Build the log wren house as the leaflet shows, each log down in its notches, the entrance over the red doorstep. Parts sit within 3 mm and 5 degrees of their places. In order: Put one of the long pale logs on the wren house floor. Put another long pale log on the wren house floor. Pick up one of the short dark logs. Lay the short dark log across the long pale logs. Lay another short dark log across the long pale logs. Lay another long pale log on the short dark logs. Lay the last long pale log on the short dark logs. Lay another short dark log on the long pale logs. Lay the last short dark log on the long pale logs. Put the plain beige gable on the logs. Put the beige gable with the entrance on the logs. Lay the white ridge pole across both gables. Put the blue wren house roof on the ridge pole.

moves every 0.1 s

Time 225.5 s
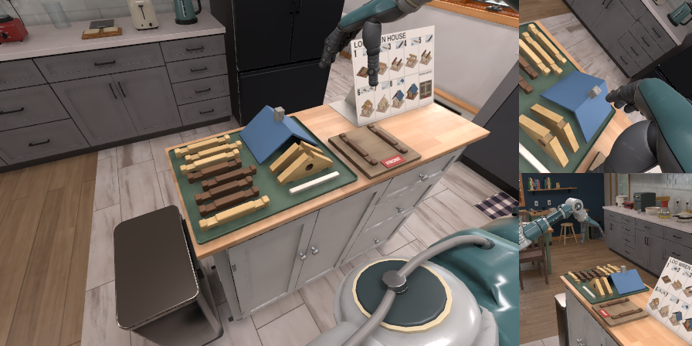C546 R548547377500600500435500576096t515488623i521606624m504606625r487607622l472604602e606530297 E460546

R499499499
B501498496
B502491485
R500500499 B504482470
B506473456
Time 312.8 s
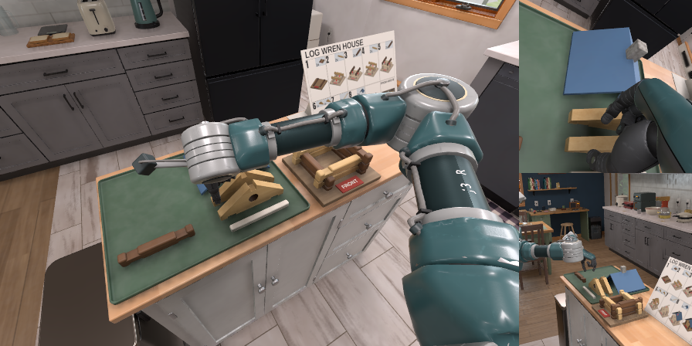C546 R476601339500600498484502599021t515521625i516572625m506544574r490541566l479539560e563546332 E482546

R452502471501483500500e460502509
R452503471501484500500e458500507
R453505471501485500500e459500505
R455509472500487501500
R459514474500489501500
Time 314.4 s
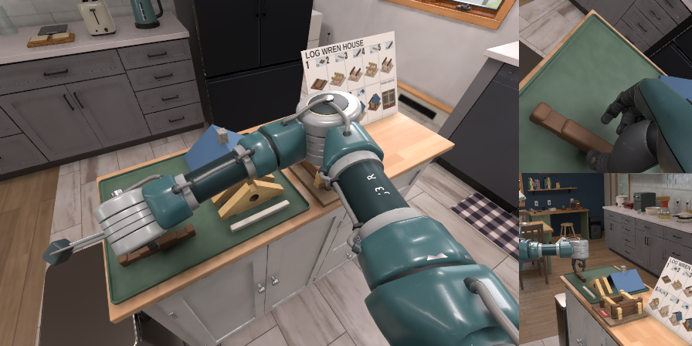C546 R444615320500600500451500587021t515521625i516572625m506544574r490541566l479539560e530554334 E482546

R499516498
R499514498
R500510499t500503500i500497500
R500507499t500505499i500497499r500500499
R500505499t500509498i500492498m500500498r500500497l500500498
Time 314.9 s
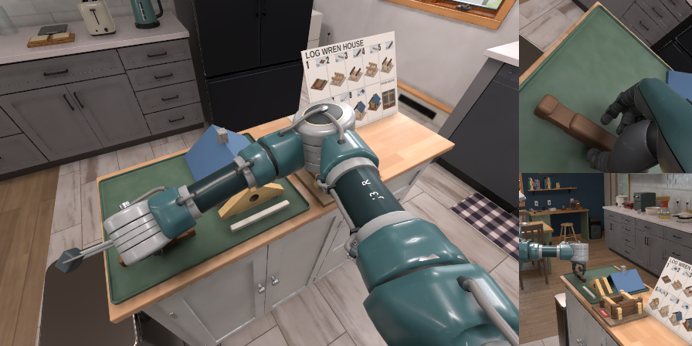C546 R444622320500600500451500587019t515523625i516571625m506544574r490541566l479539560e529558334 E482546

R499503498t499505500i499496500m500500501r500499500l500501500
R499502498i499498501m500500501l500500501
Rt500501501i500499501m500500501l500500501
Rt500504500i500496500
Rt500505500i500495500
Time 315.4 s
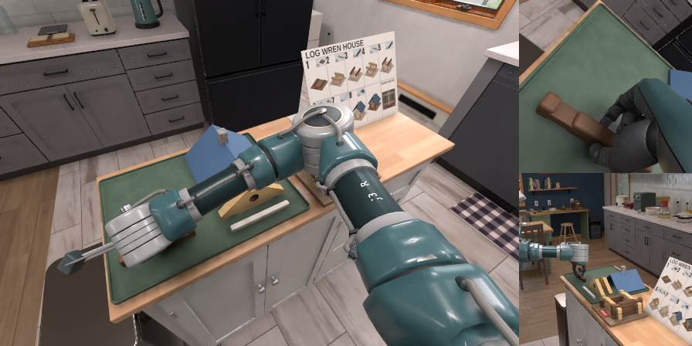C546 R444623319500600500451500587010t515529625i515565625m506543574r490540566l479539560e529559334 E482546

Rt500505500i500495500
Rt501505499i501496499r500501499
Rt501510497i502490497m500500497r500500498l500500498
Rt501515495i502486495r500500497l501500497
Rt501514495m500500497r500500497
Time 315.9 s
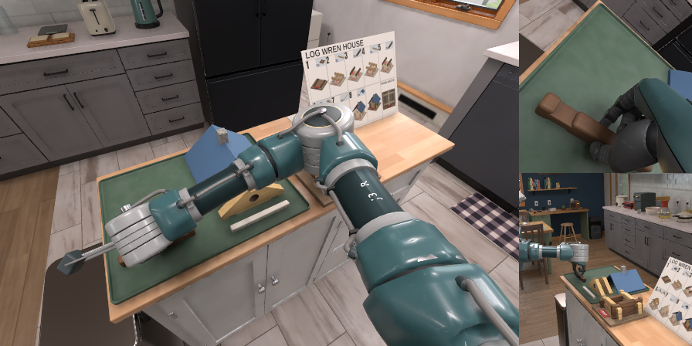C546 R444623319500600500451500587007t515532625i516564625m506544572r490540564l479539558e529559334 E482546

Rt501515495i502485495m500500497r500500497l501501497
Rm500500497r500500497
R499496499m500500497r500500497l500500498
R499491499m500500497r500500497l500500498
R501481500
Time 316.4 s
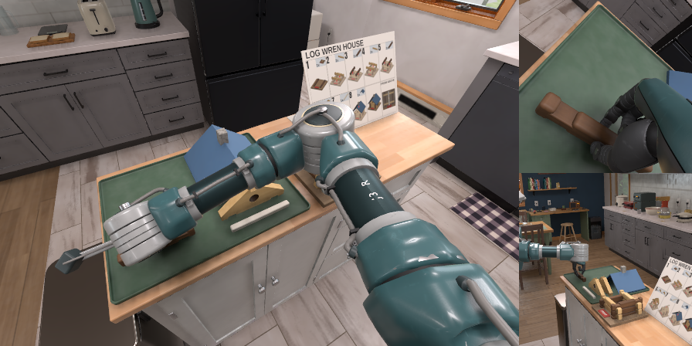C546 R443621319500600500451500587007t515532624i515563625m507544568r491540560l479540555e529558334 E482546

R505469502500501500500m500500497r499501497l500501498e508480502
R513462506500504500500
R524461513500508500500m500500497l500501498
R534466520500512500500
R540474524500516500500m500501498r500501499e535485499
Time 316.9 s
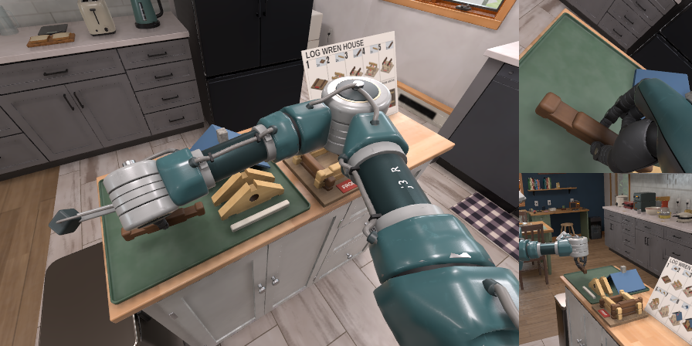C546 R453603326499600500461500592007t515532624i515563625m507544564r490541557l478541552e540548335 E482546

R541482524500518499500e534488498
R540488524500518499500e534493497
R538492523500519499500r500502499l500501499e531495496
R537495522500519500500
R536497521500519500500
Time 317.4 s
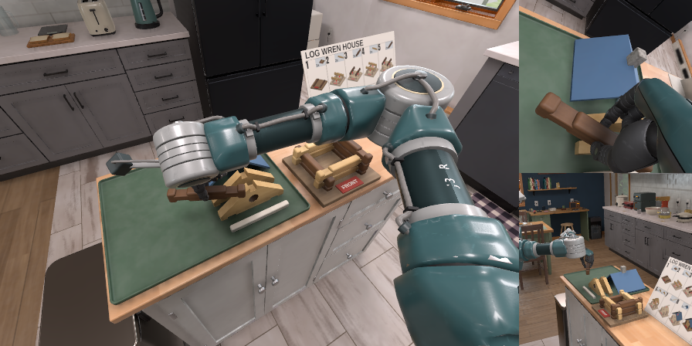C546 R475597339499600500495500600007t515532624i515563625m507545563r490543556l478542551e557544333 E482546

R535497520500519499500
R534498520500520499500
R534499520500520500500e521499493
R534500520500519500500
R534499520501519499500
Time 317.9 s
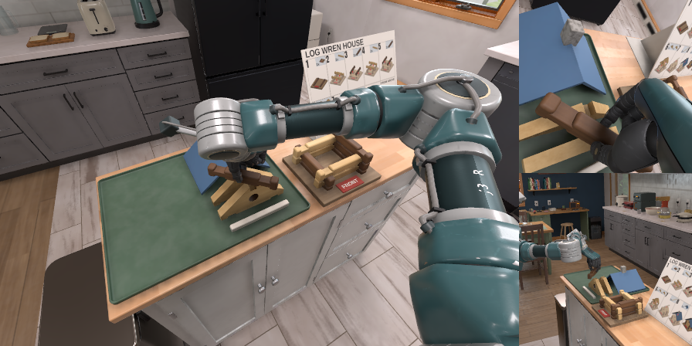C546 R494596351499600500531501595007t515532624i515563625m507545563r490543556l478542551e569544330 E482546

R534500519500519499500
R534500520500519499500e518499493
R535499520500519500500e518490491
R536499521500519500500e517491491
R537499522500519500500e515498492
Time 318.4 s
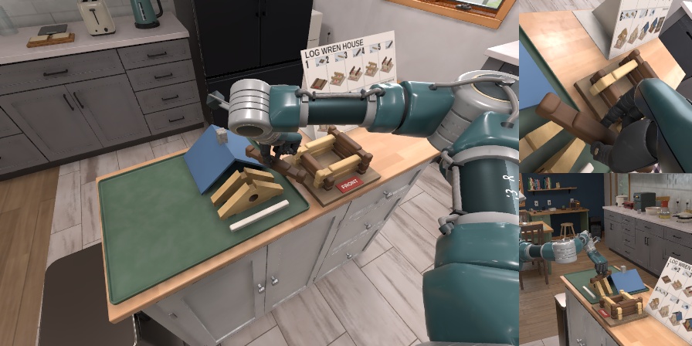C546 R513596362499600500562501578007t515532624i515563625m507545563r490543556l478542551e579542325 E482546

R539499523500519499500
R541500524501519499500
R542501525501518500500
R539504523500515500500
R532509518500512500500e508502495
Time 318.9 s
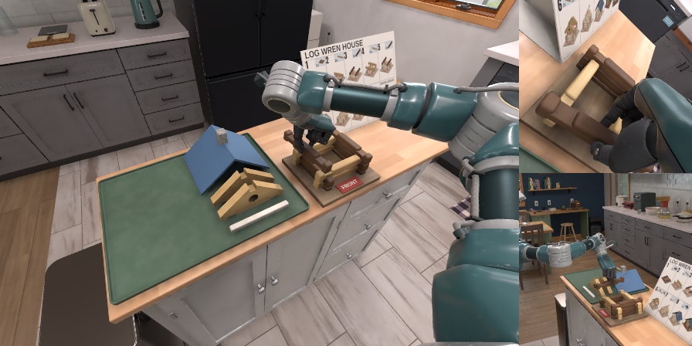C546 R535598376499600499584501554007t515532624i515563625m507545563r490543556l478542551e586545321 E482546

R521511512501508500500e505503497
R510510506
R503507501
R500503499500500499500
hold
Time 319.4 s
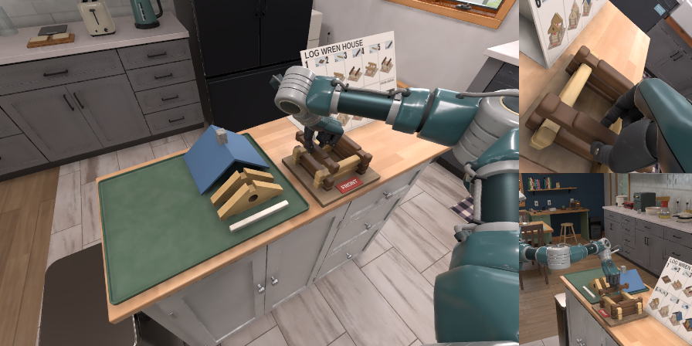C546 R541602380499600500588501548007t515532624i515563625m507545563r490543556l478542551e587546321 E482546

hold
hold
R499501499
R499503499
R499506499500500499500
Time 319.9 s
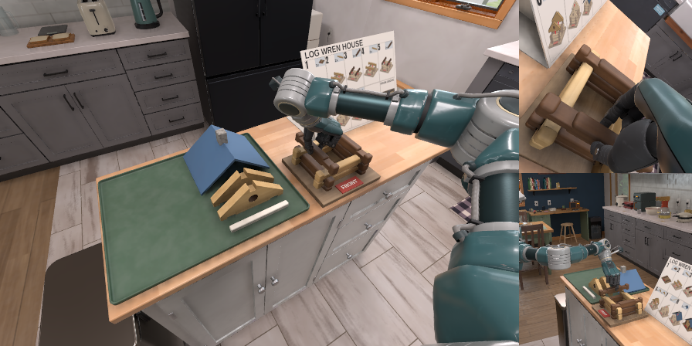C546 R541604380500600500588500548007t515532624i515563625m507545563r490543556l478542551e587547321 E482546

R500508500
R500509500500500499500
R499508499
R499507498
R499505498
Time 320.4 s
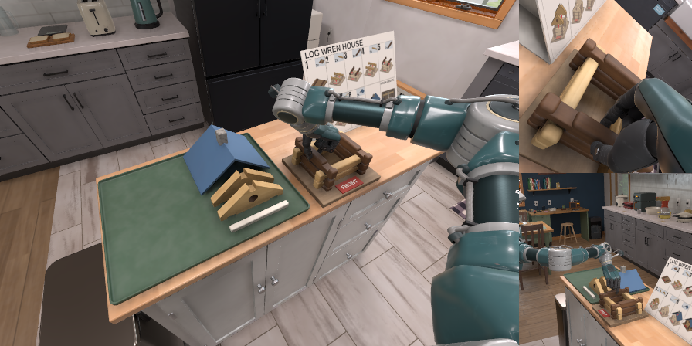C546 R541608380501600500588499548007t515532624i515563625m507545563r490543556l478542551e586549321 E482546

R499503498
R499502499
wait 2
Rt501511497i502489497
Rt500504499i500496499
Rt500499500i500501500
R499499498t500499500i500501500
R499494498t500498500i500502500
